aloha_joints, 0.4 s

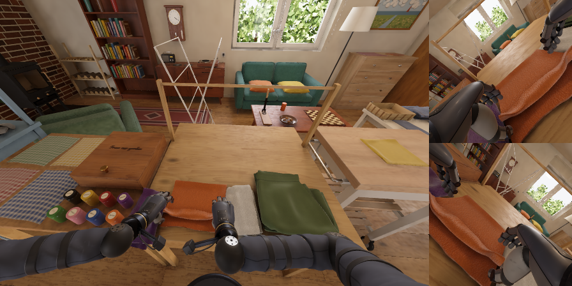R joints 31 24 -86 128 -20 -99 79, 368 -11 850, 27 1 -96, 96 7 27, 58, tips 15 10 124, 21 83 125, 4 84 125, -12 84 122, -27 86 109. L joints 38 69 -88 136 -14 -55 85, 390 195 849, 27 -7 -96, -93 26 -27, 58, tips 15 -10 124, 21 -83 126, 4 -83 126, -12 -83 122, -28 -86 109. Torso joints 719. Base. Head 0 41. Camera 134 0 1438, 75 0 -66, 0 -100 0
[0.659, 1.212, -1.530, 2.382, -0.244, -0.967, 1.480, 0.61, 0.015, -0.010, 0.124, 0.021, -0.083, 0.126, 0.004, -0.083, 0.126, -0.012, -0.083, 0.122, -0.028, -0.086, 0.109, 0.540, 0.420, -1.506, 2.232, -0.356, -1.723, 1.381, 0.61, 0.015, 0.010, 0.124, 0.021, 0.083, 0.125, 0.004, 0.084, 0.125, -0.012, 0.084, 0.122, -0.027, 0.086, 0.109, 0.719, 0.000, 0.000, 0.000, 0.000, 0.722]

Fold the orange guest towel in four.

[0.865, 1.265, -1.563, 2.345, 0.171, -0.724, 1.106, 0.61, 0.015, -0.010, 0.124, 0.021, -0.083, 0.126, 0.004, -0.083, 0.126, -0.012, -0.083, 0.122, -0.028, -0.086, 0.109, 0.665, 0.516, -1.450, 2.283, -0.045, -1.532, 1.213, 0.61, 0.015, 0.010, 0.125, 0.021, 0.083, 0.125, 0.004, 0.084, 0.125, -0.012, 0.084, 0.121, -0.027, 0.086, 0.109, 0.719, 0.000, 0.000, 0.000, 0.000, 0.722]
